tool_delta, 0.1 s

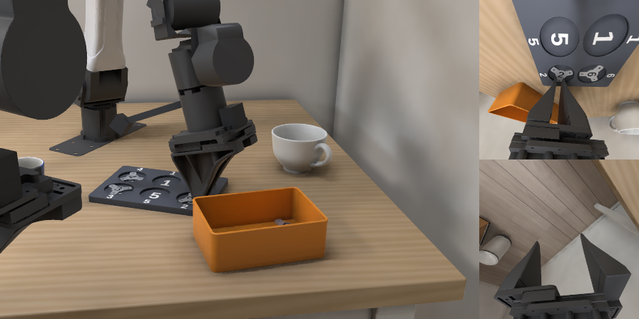R -209 236 350, 2 100 0, 46 -1 89, 75. L -47 344 756, 25 96 -14, 48 1 88, 10. Camera 363, 1 36 93, 100 -2 0

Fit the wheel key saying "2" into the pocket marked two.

R500500500 L500500500500500500513
